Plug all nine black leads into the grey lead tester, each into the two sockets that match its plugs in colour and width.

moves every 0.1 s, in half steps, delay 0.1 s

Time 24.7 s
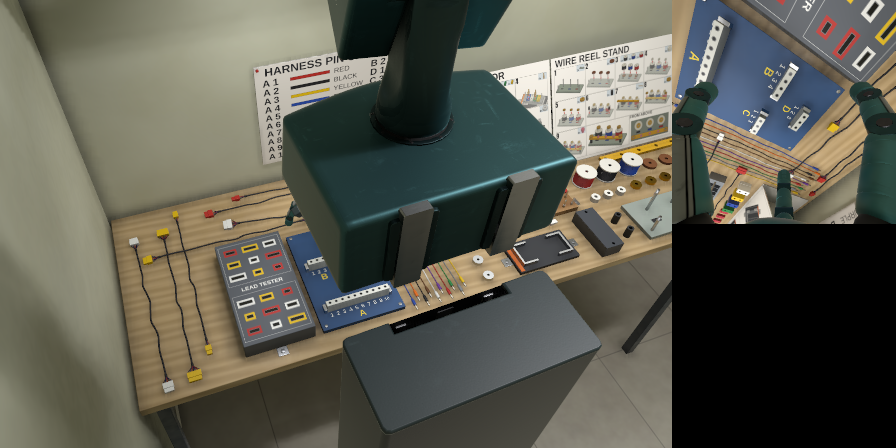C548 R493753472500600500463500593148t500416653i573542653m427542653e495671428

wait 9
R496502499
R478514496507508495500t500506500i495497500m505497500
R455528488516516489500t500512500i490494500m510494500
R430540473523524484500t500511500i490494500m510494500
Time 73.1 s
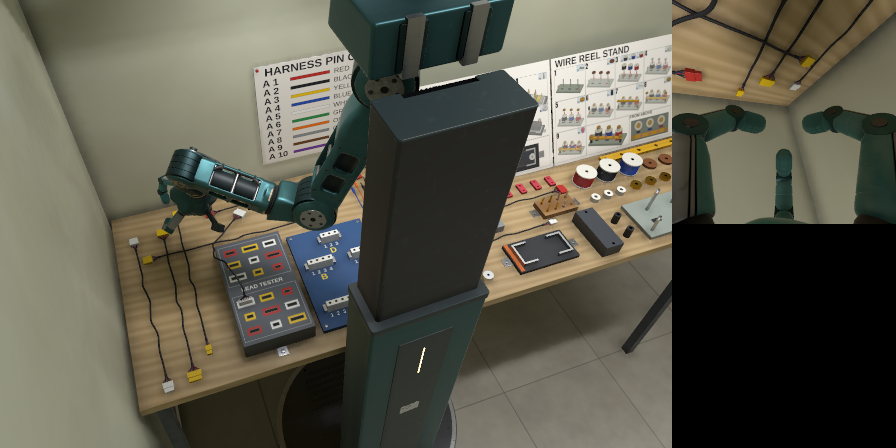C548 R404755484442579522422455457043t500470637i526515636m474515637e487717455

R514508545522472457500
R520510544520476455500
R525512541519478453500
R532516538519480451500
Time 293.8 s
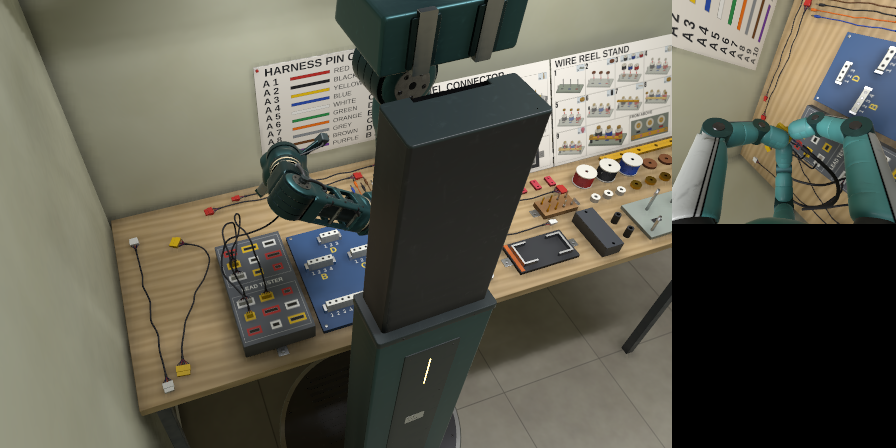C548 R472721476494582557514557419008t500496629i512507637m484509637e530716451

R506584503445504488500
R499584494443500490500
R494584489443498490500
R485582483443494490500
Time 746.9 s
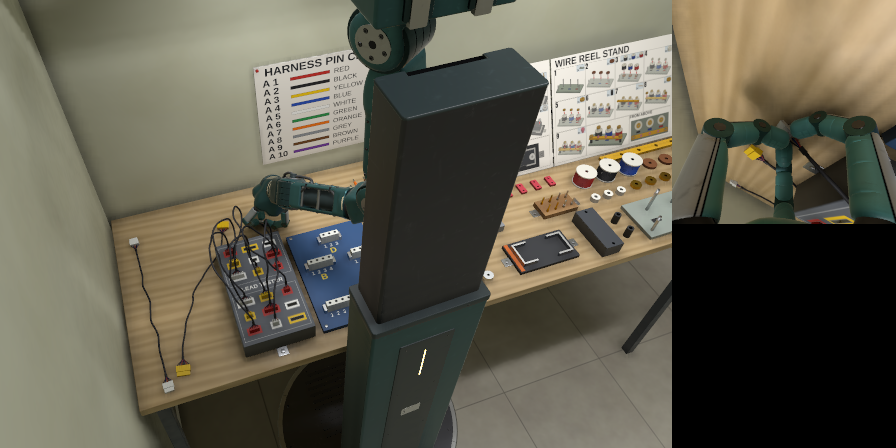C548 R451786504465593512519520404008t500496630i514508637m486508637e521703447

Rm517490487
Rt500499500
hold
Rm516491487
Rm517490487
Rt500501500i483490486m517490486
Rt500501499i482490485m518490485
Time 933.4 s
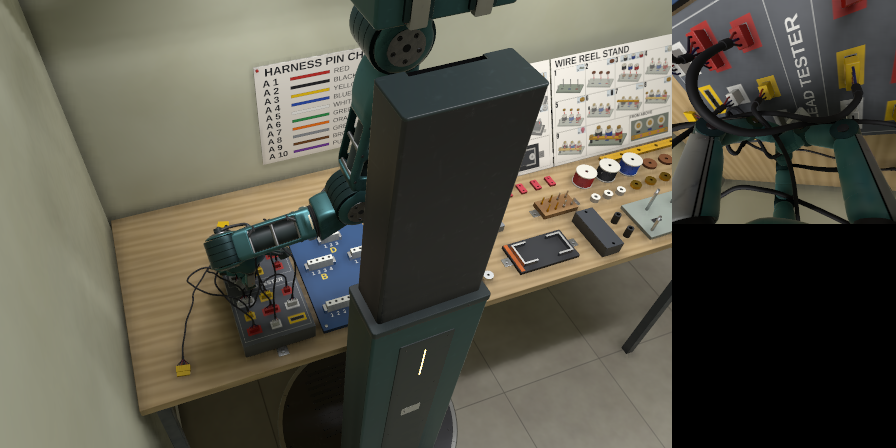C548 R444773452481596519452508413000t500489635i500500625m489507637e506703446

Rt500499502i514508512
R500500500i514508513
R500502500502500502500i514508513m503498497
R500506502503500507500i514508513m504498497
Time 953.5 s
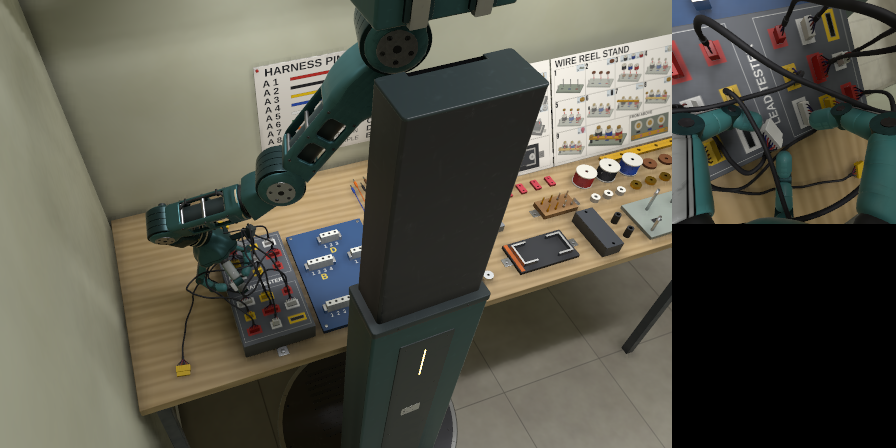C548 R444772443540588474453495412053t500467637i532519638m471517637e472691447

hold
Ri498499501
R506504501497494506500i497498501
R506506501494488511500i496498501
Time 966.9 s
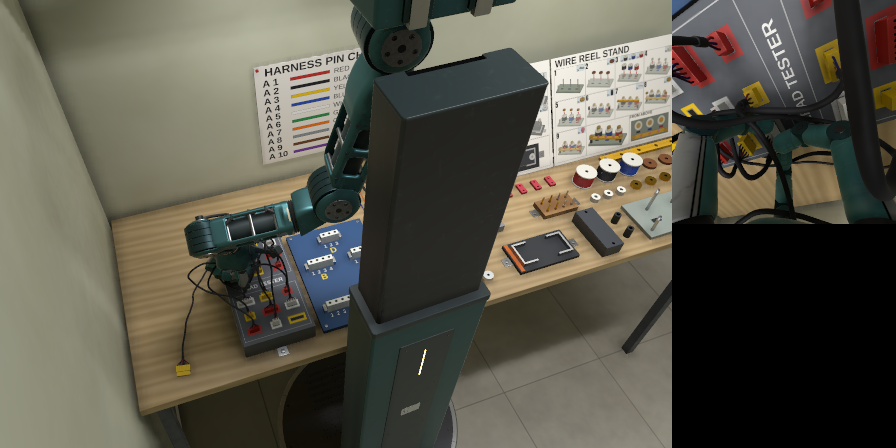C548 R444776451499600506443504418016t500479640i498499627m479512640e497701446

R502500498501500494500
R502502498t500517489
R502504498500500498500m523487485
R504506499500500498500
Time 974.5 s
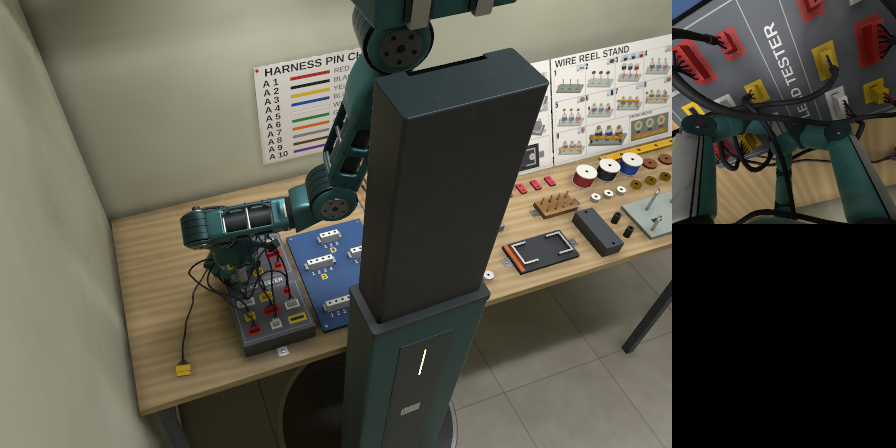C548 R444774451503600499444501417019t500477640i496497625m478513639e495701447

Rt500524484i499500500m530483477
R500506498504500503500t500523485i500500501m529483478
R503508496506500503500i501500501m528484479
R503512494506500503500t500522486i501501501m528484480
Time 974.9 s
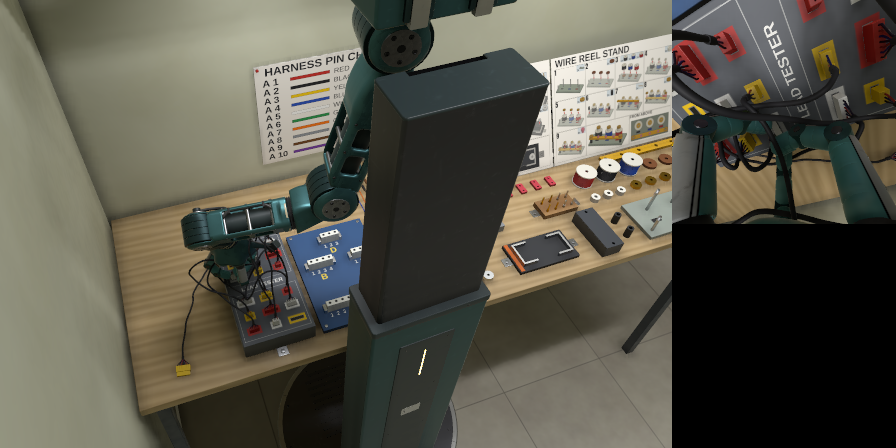C548 R444774451501600502444502417019t500477640i496498625m478513640e496701446

R503514496504500503500i501501501
R503516496t500521486i501501501m527485481
R503518496t500521487
R503520496
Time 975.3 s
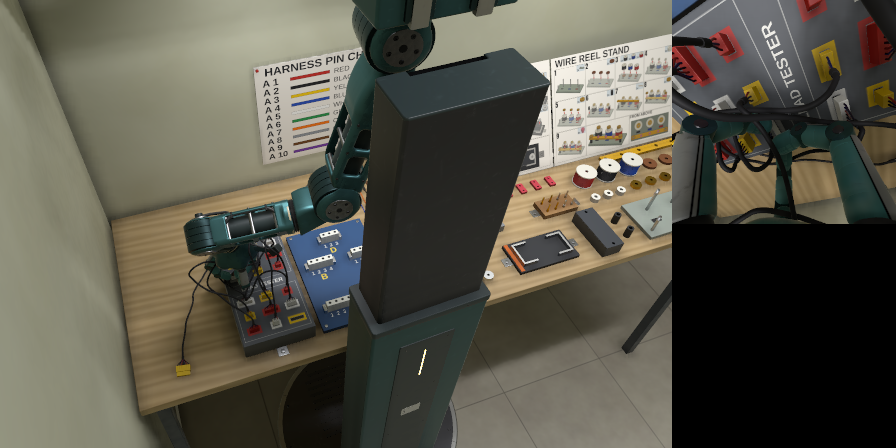C548 R444775450499600504444503418018t500477640i497498626m478513640e497701446

R501516496
R503518496498498498500
R503520496t500522485i499499499m528484480
R503522496
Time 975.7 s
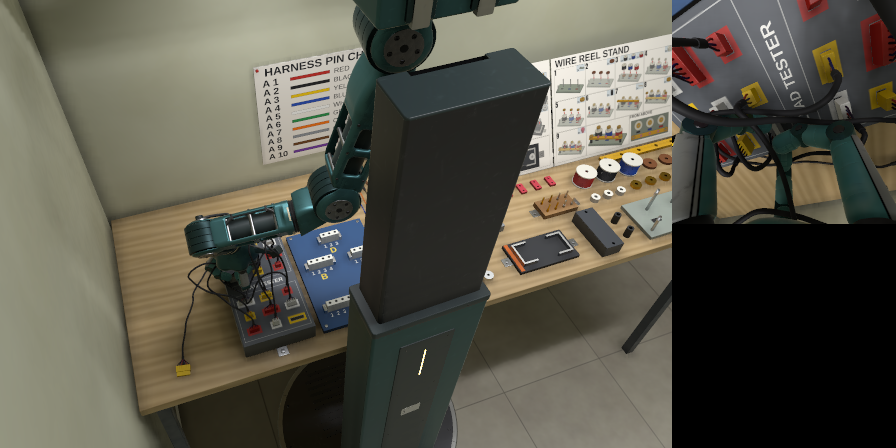C548 R444776450499600505444504417018t500477640i497499626m478513639e496701446

R503522496t500523485i498499499m529483479
Rt500524485i498499499m530483478
Rt500524484i498499498m530482477
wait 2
R500514498
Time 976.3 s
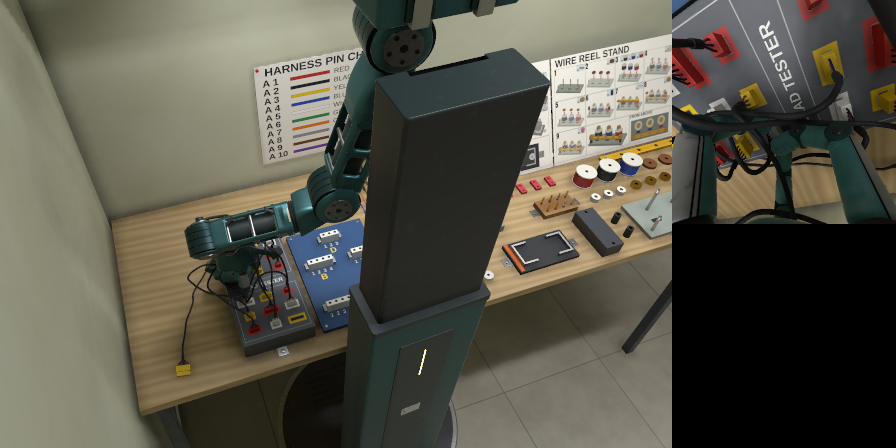C548 R444777450499600505444504417019t500477640i496498625m478513640e496701446

R500508498
R500504500498500498500
R500502500i499500500m529483478
R500500500500500500500t500523485
R500498500t500522485i500500501m528484479
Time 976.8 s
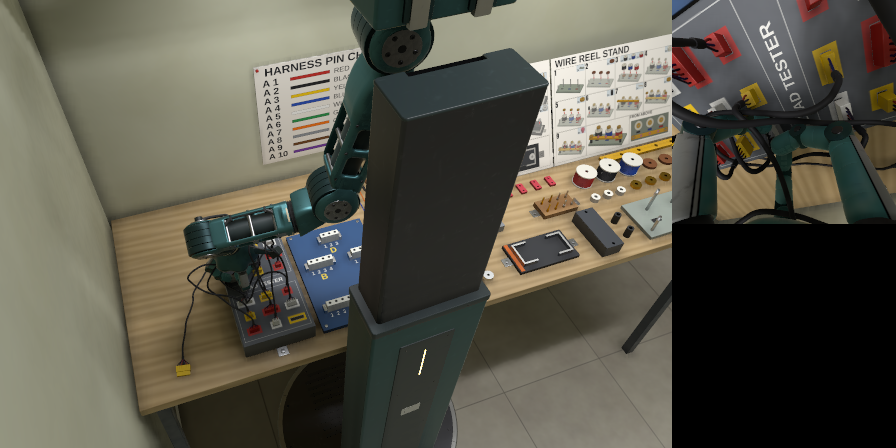C548 R444776450500600505444504417019t500477640i496498626m478513640e496701446

Rt500522486i501500501m528484480
Rt500521486i501501501m527485481
Rt500520487i502501502m526485482
Ri502501502m525486483
Rt500519488i502501502m524486484
Rt500518488i502501501
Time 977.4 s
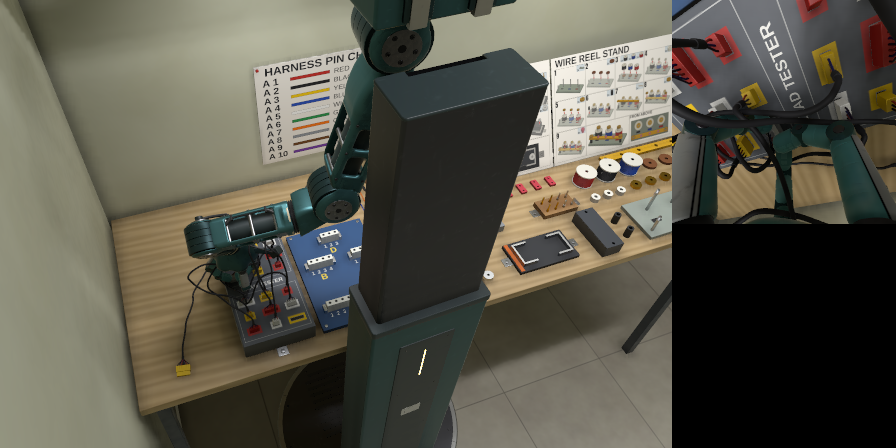C548 R444776450500600505444504417017t500477641i498499628m478513641e496701446

Ri502501501m523487485
Rt500517489i502501501
hold
Rt500518489
R498498502t500518488i499500499m524486484
Rt500519488
R498496502
Rt500518488
R498496502i500500501m523487484
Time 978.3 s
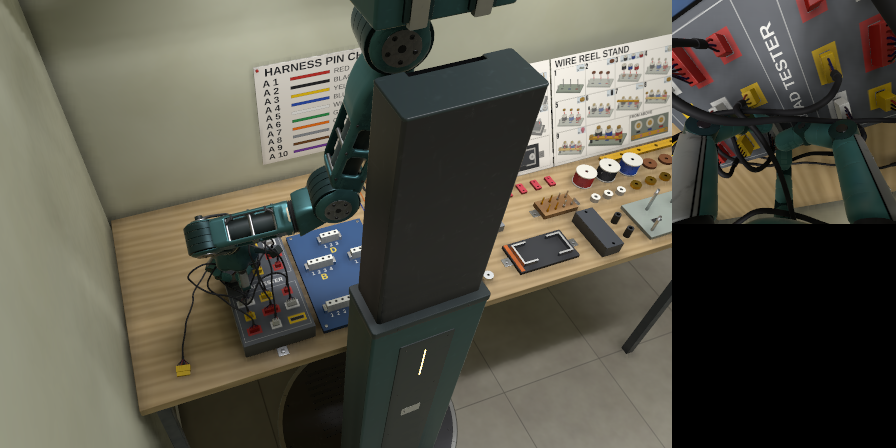C548 R444776450500600505444504417015t500477641i500500629m478513642e496701446

hold
Rt500517488i501501501m522487485
Rt500517489
Rm521488486
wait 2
R498500502500500500500t500516489i501501501
R500502500498500500500t500510492i508504503m514492490
R500504502t500501495i517510506m505497494
R500502502496498497500t500496497i520512506m499501495
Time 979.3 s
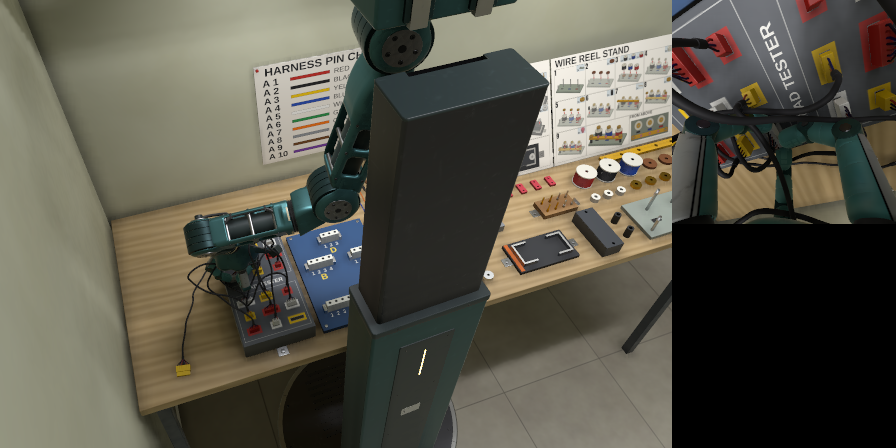C548 R444776450500600504444503417020t500477641i505503632m478513641e496701446

R500500502494498497500t500496496
R500500502492498497500m499501497
R502500502491498496500t500497498
R502498502491498496500t500498499
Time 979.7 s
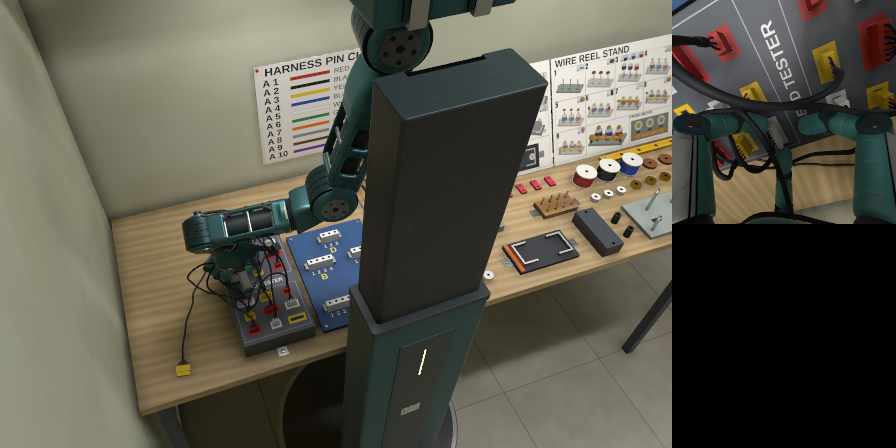C548 R444776450502600499445501417036t500474636i522513637m477513636e496701446

R500498502492498497500m500500501
R500496502493496495500
R500494502493496495500
R498492502495496495500t500499501
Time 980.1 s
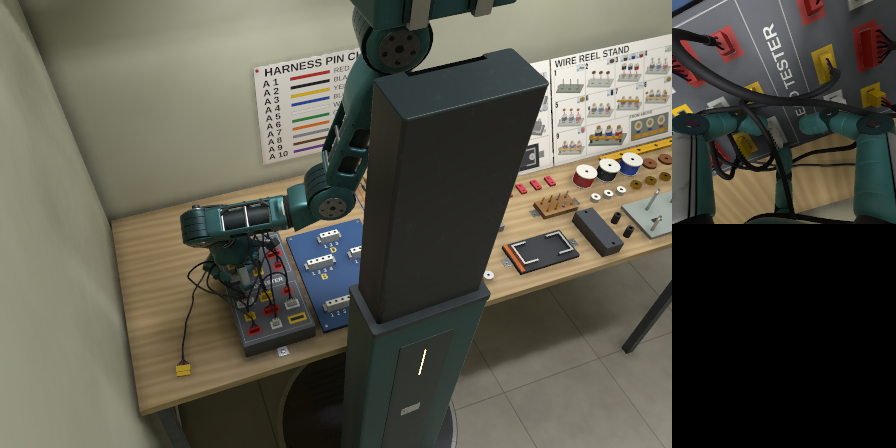C548 R444775450506600493446498416037t500473635i523513637m477513637e495701447

R498488502495494495500
R499486504495492495500
R500490502496494497500t500500501
hold
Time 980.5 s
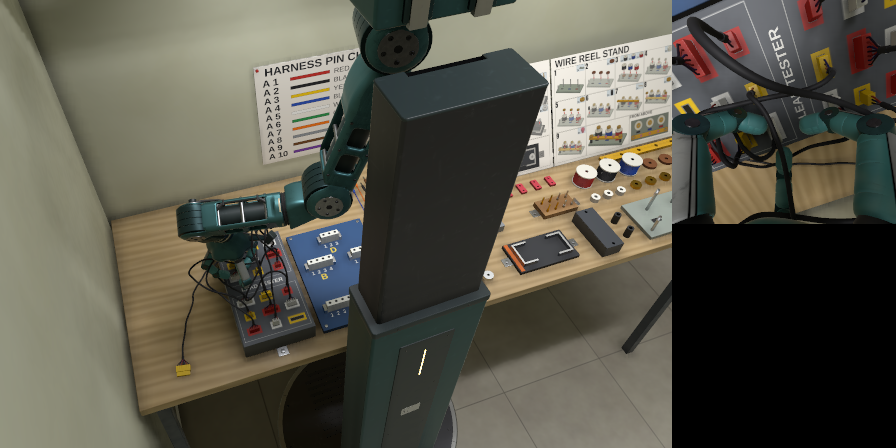C548 R444773450510599490450496414037t500472636i523513637m477513637e493700448

Rt500500501
hold
R502498500500498500500
R500496502502494500500
R498492502504490501500
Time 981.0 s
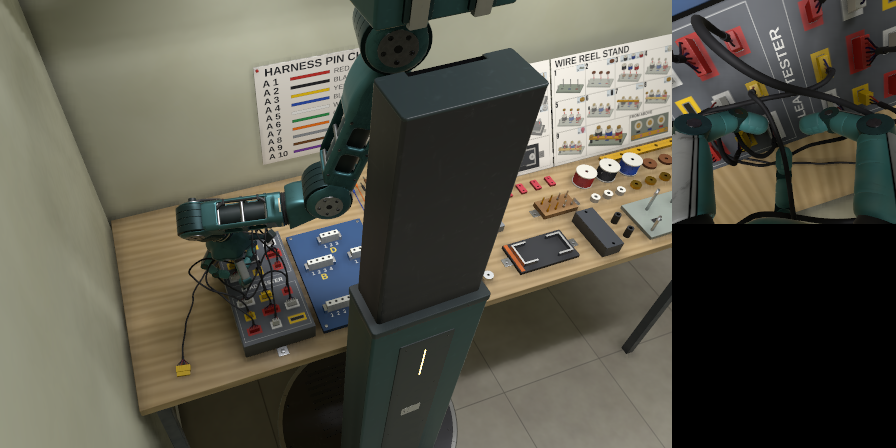C548 R444773450510599490451496413037t500473637i523513637m477513637e493700448

R498488500504488501500
R498488500502486498500
R498490502502486498500t500501500
R497490506502486498500
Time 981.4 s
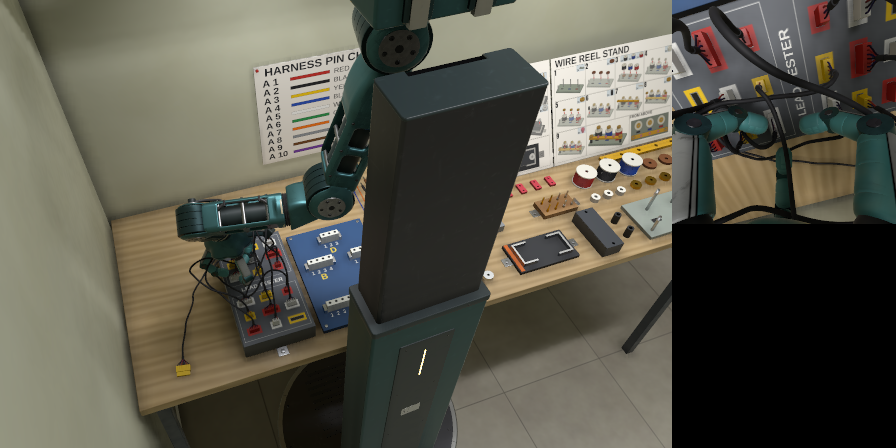C548 R443771451511599493458499409037t500473637i523513637m477513637e494701447

R497492506502486498500
R497492508502488500500
R497494508502490500500
R498496510502492500500
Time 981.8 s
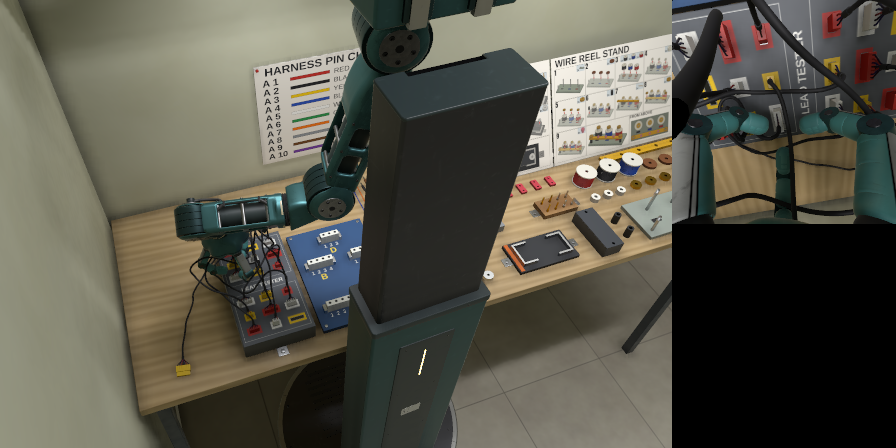C548 R443769452512599496468500405037t500474637i523513637m477513637e494701447

R496498511502492500500
R496498511500492500500
R496498511500492502500
R498498512500494502500t500499500
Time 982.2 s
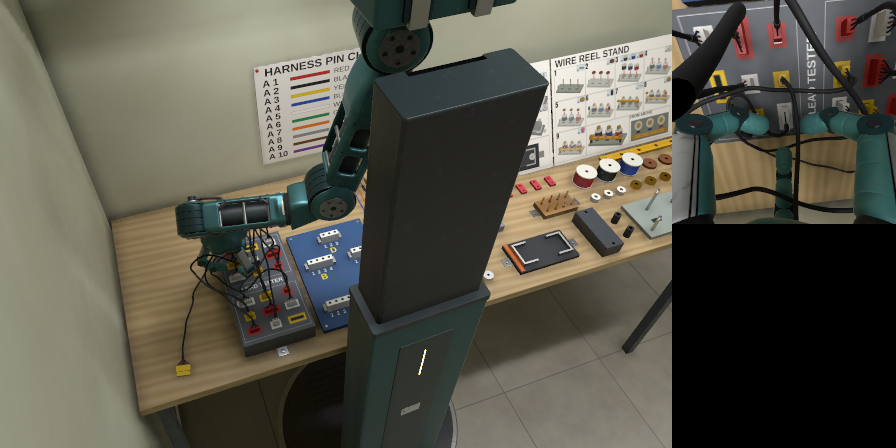C548 R442768454512599498474501404036t500474637i523513637m477513637e495701447

R498500512500496500500
R498500512500496500500
R496498511498494502500t500499500
R496498513498494502500
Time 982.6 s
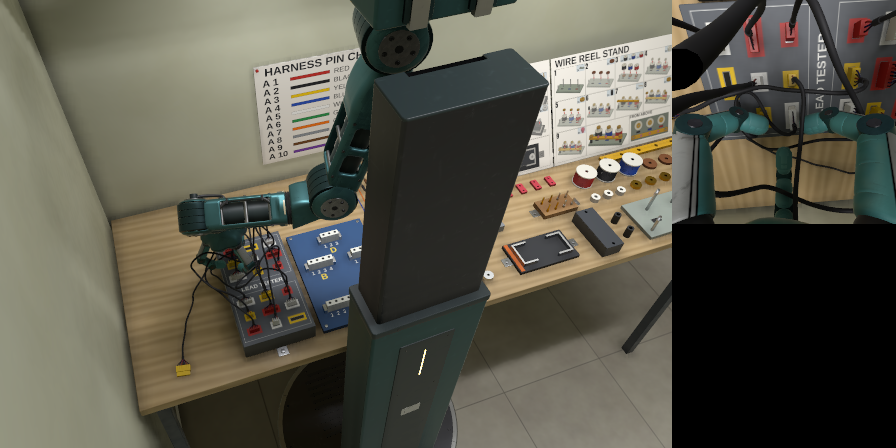C548 R441768456511599499477502403037t500474637i523513637m477513637e496701448

R497498514498494500500
R500498498498500500500t500499500
R501498494498500500500
Ri500500499
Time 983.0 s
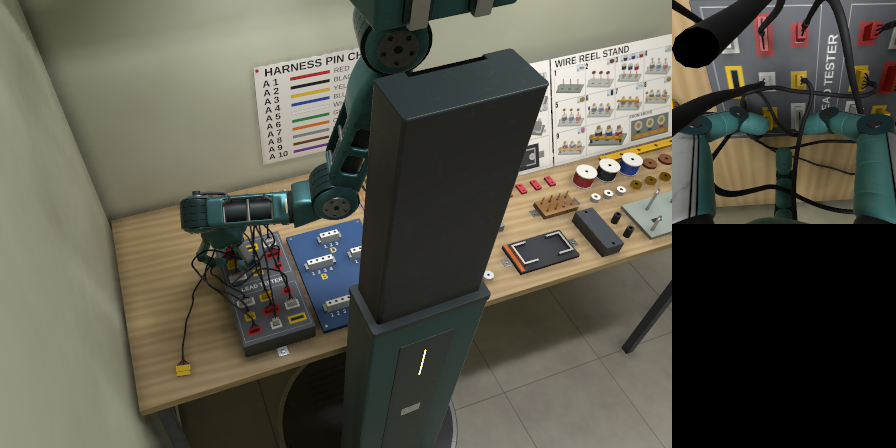C548 R441768457509600499479501402037t500473636i523513637m477513637e497701448

hold
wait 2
R500498502498498500500
R499498506496496501500
R498500510495496503500i501500501
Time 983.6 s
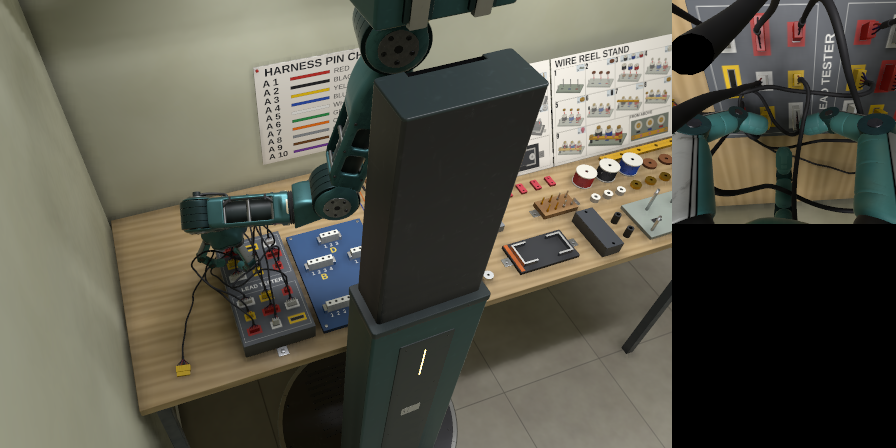C548 R441768457509600499480501402037t500473636i523513636m477513637e497701448

R497502514497496504500
R497502514496496501500
R498504512496496501500
R498506512495498503500
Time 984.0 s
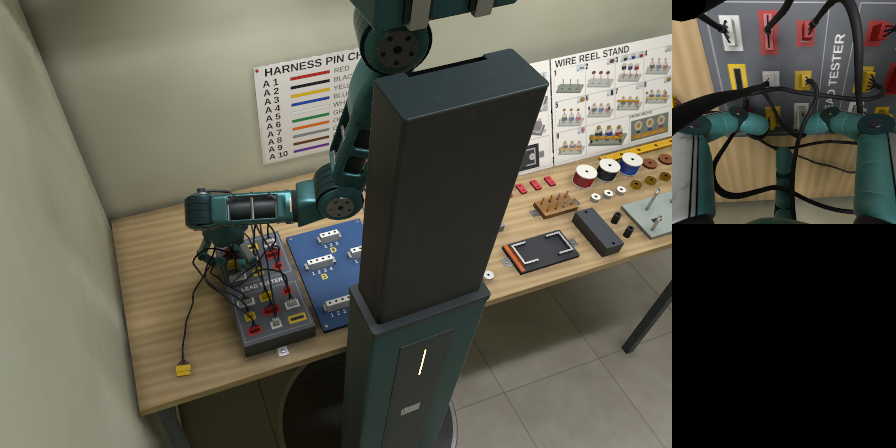C548 R441769459507600497482499402037t500473636i523514637m477513637e499702449

R498506512495498503500
R498508510495498503500t500499501
R499510508
R499512506496500501500
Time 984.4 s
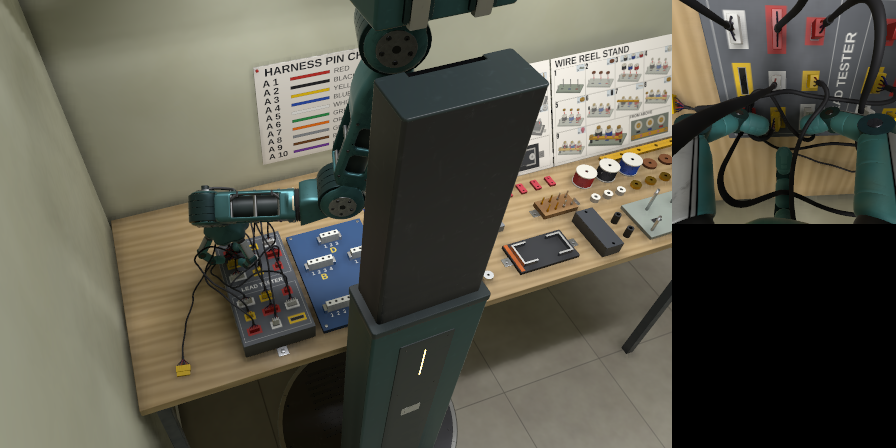C548 R440770461503600496483496402037t500474636i524514637m477513637e500702449

Rt500498502
hold
Rt500498501i500500499
Rt500498501
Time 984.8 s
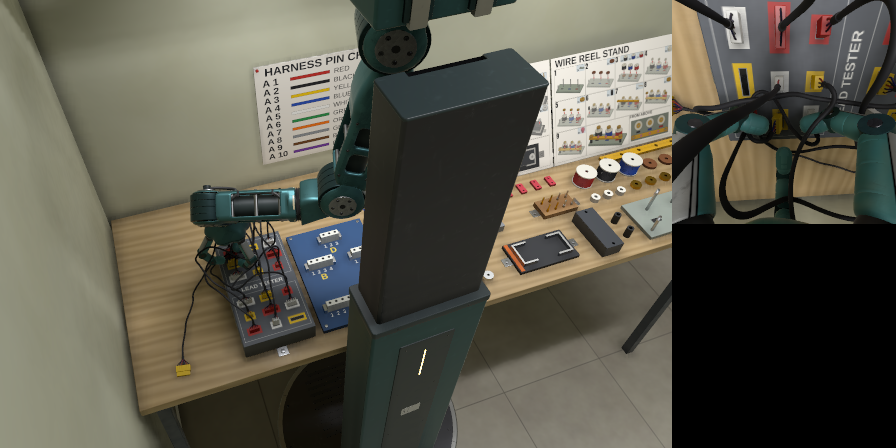C548 R440771461503600495482495402037t500474636i524514637m477513637e500702450

hold
Rt500498501
hold
Ri499500500
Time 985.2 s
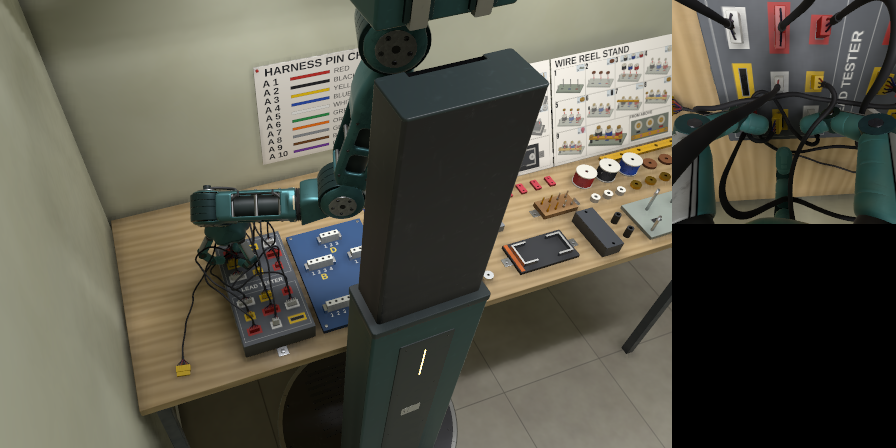C548 R440771461503600495482495402037t500473637i523514636m477513637e500702450

hold
hold
hold
Ri500500501
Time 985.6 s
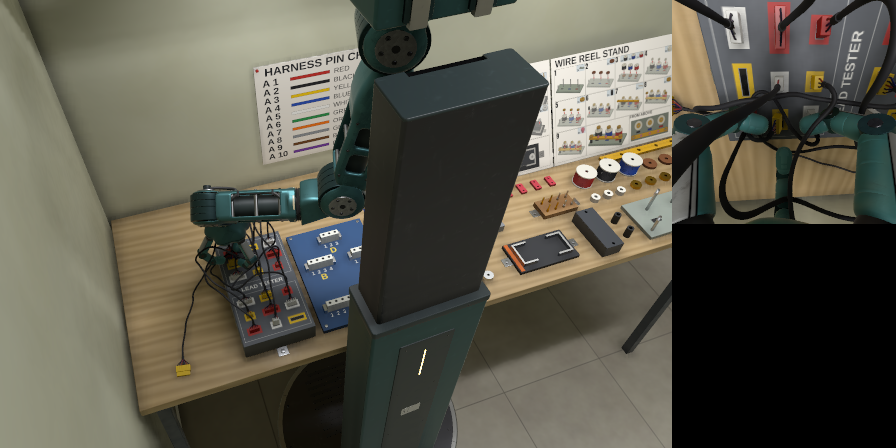C548 R440771461503600495482495402037t500473637i523513636m477513637e500702450

hold
hold
hold
hold
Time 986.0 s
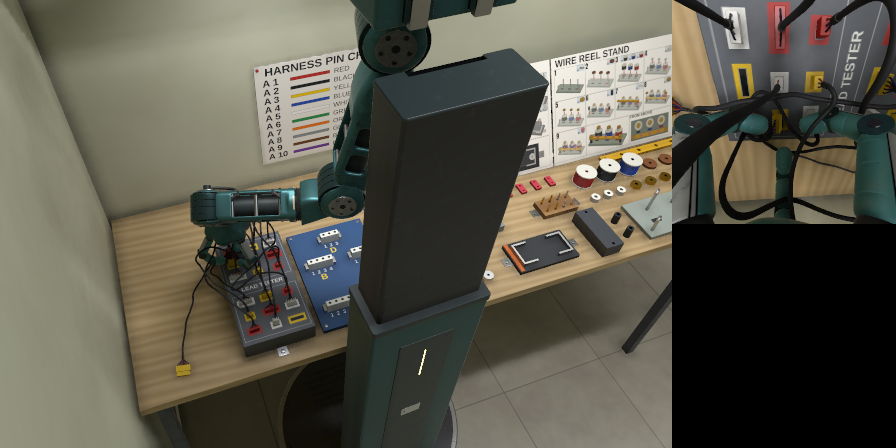C548 R440771461503600495482495402037t500473637i523513637m477513637e500702450

hold
hold
hold
hold
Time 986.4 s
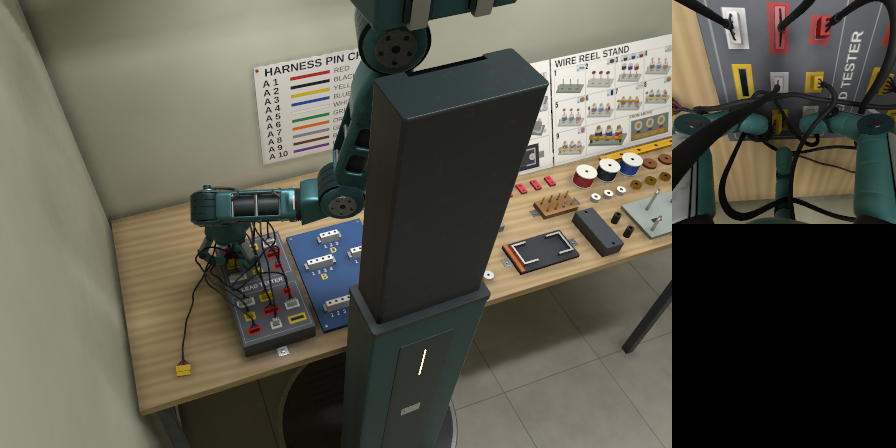C548 R440771461503600494482495402037t500473637i523513637m477513637e500702450

hold
Ri500500499
hold
Rt500499500
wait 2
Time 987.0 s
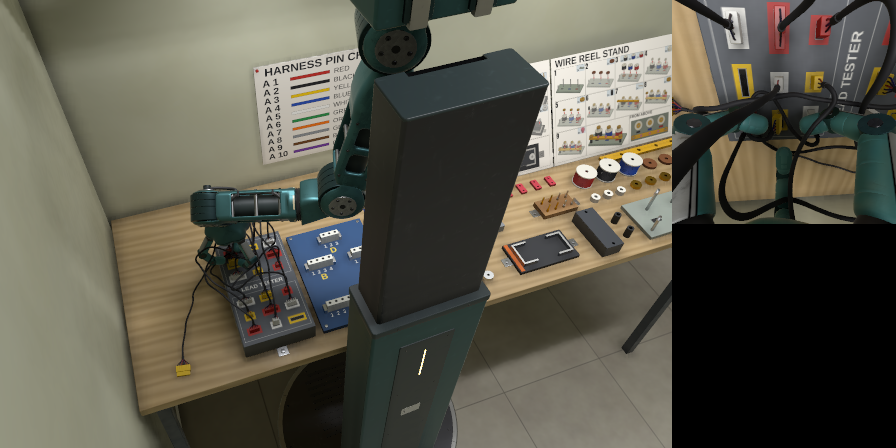C548 R440771461503600494482495402037t500473636i523513636m477513637e500702450

hold
hold
hold
Ri500500501
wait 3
Rt500500501
hold
hold
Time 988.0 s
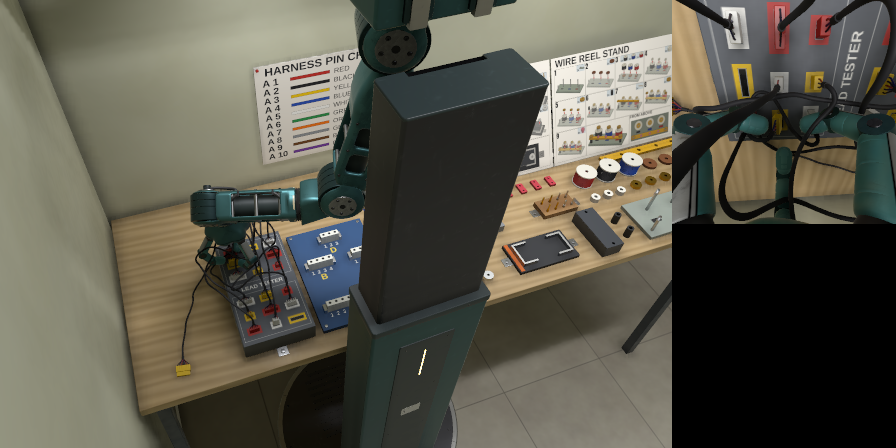C548 R440771461503600494482495402037t500473636i523513637m477513637e500702450

Rt500499501i499500499
hold
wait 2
R500504502t500498501
R499508504
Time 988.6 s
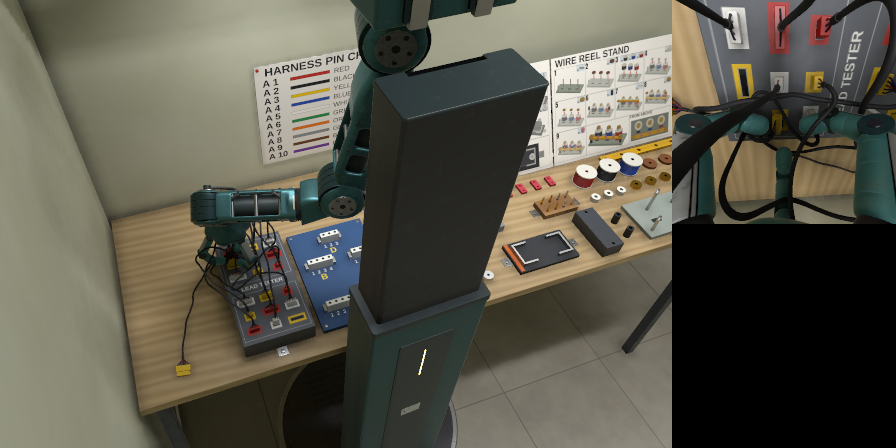C548 R440771461503600494482495402036t500474637i523513636m477513637e500702450

R497510504
R497512504
R499512504
R499512504
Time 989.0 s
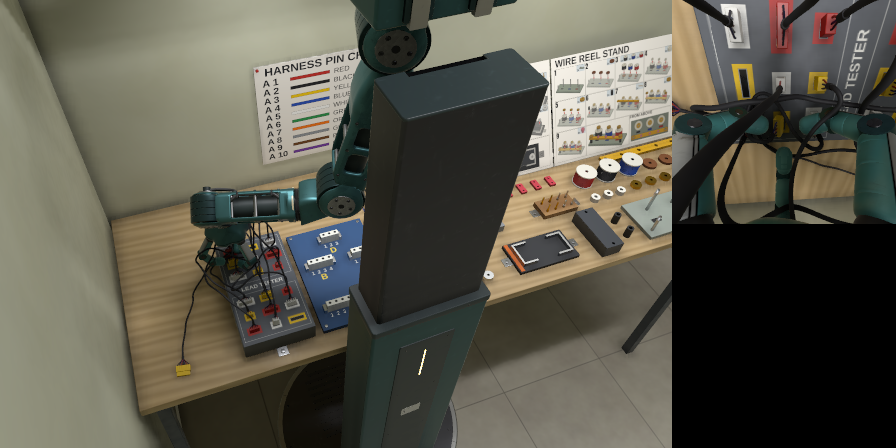C548 R440773462503600494482495402037t500473637i523513636m477513637e500702450

R499514504i500500501
R500512502
R500508502
R500506502t500497502
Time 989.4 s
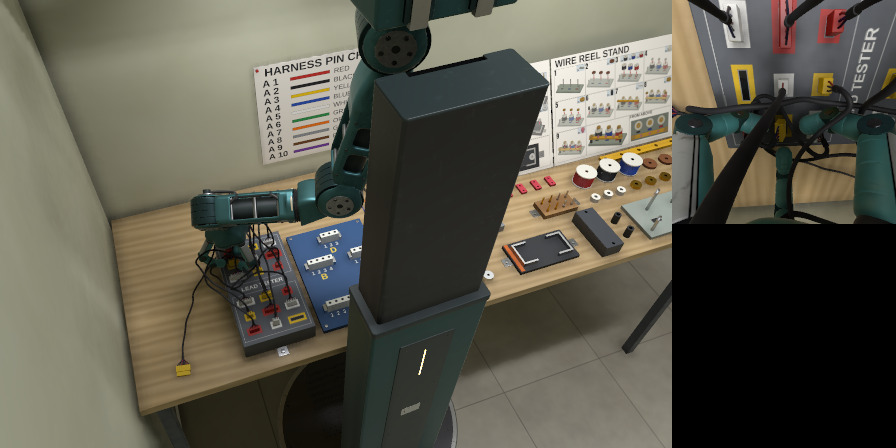C548 R440775462503600495482495402036t500474636i523513637m477513637e499702450

hold
hold
R502506502498498502500t500496502
R502508502i501500499
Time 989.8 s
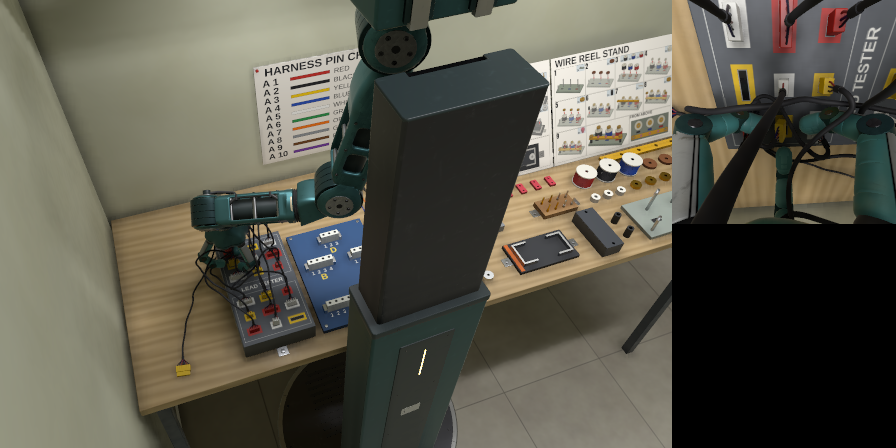C548 R439775462503600495483495402036t500474636i523513637m477513637e499702450

hold
R500506502500500500500
Rt500496502
hold
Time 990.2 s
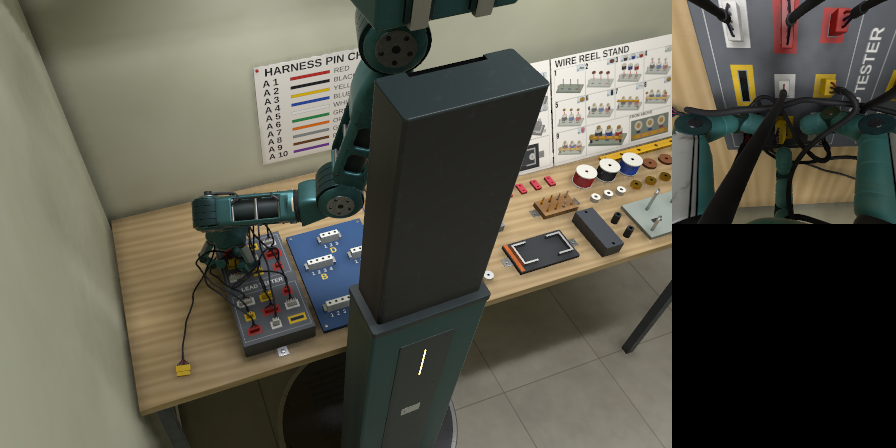C548 R439776462502600495483496402037t500474636i524514636m477513637e499702450

R502504502t500501502i498499501m503498500
R502506502t500504501i496498501m505497500
Ri496498500
R500506502t500503501i495497500m505497500
R500506500t500502501i495497500m505497500
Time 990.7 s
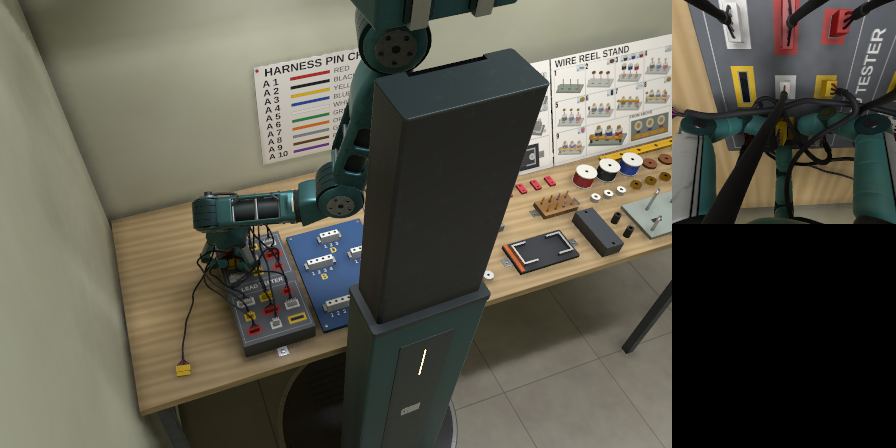C548 R440776462502600495483496402029t500478636i521512637m481511637e499702450

Rt500502501i495497500m505497500
Rt500502501i495497499m505497499
Rt500502501i495497499m500500499
Rt500503501i495497500
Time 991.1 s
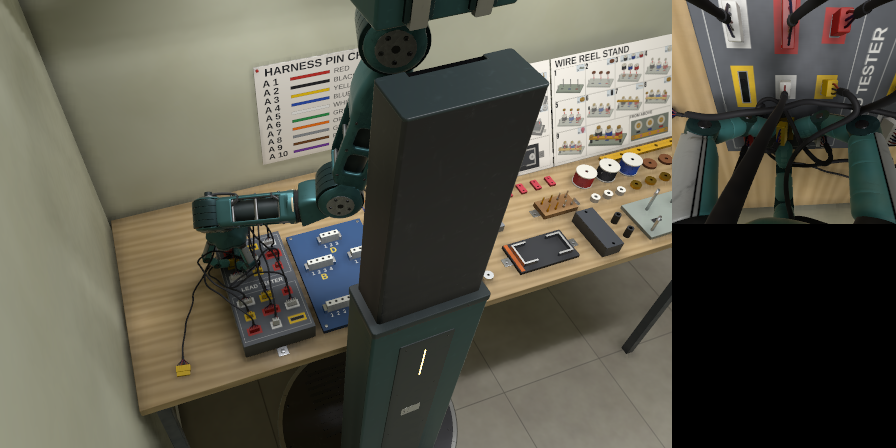C548 R439776462502600495483496402018t500482635i515509637m485509637e499702450

Rt500498501
Rt500499500i499500499m503499499
Rt500501499i497498497m506497497
Rt500504499i495497496m508495496
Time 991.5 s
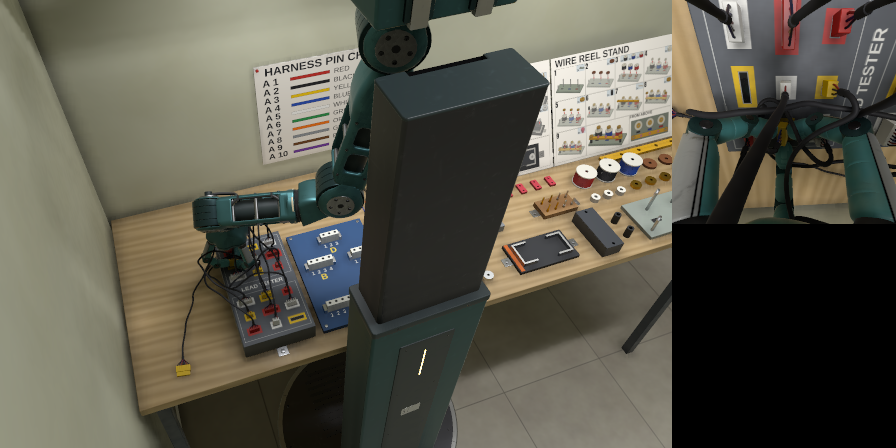C548 R440776462502600495483496402015t500483635i511506637m484509637e499702450

Rt500504499i494496496m509495495
Rt500507497i490494493m512493492
R502504498t500508496i489494492m513493491
R503504496
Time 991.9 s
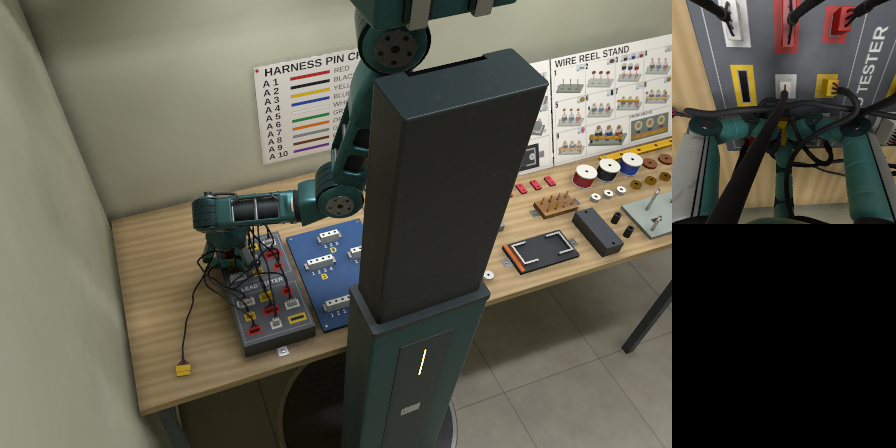C548 R439776462502600495483495402013t500485635i511506636m486508636e499702450

R503504494500500500500
hold
R503504494i489494492
hold
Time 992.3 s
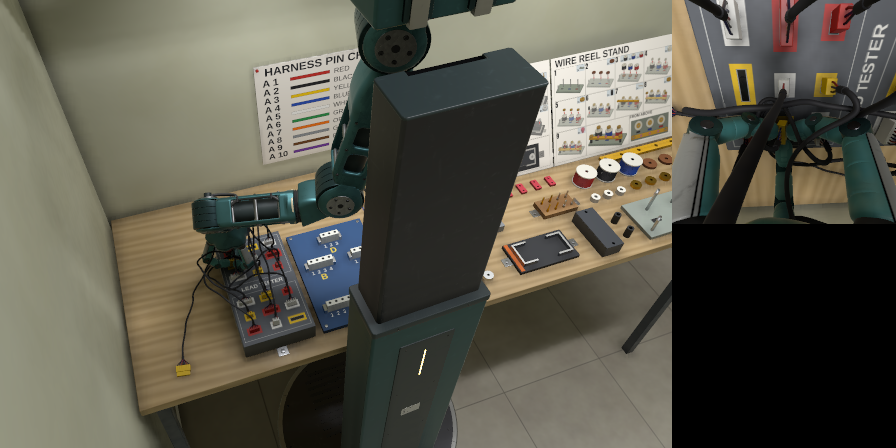C548 R439776462501600496482496402012t500484635i510506635m487507636e499702449

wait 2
Rt500507496i492495494m510494493
Rt500505498i493496496m508495495
Rt500504498i495497497m506496496
R503506494
Rt500503499i496498498m505497497
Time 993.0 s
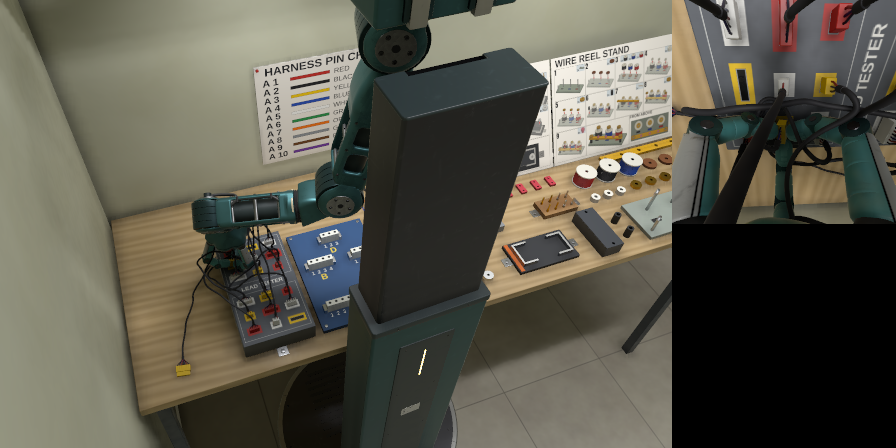C548 R439776462501600496482496402012t500484635i510506636m487507636e499702449

Ri497498498m504498497
hold
Ri498499499m504498498
Rt500503500
Rm503498498
Rt500502500
hold
Rt500503499i497498498m504497497
R503506496t500507497i493496495m509495494
R502504498t500511494i488493490m514492489
Rt500512493i486492489m515491488
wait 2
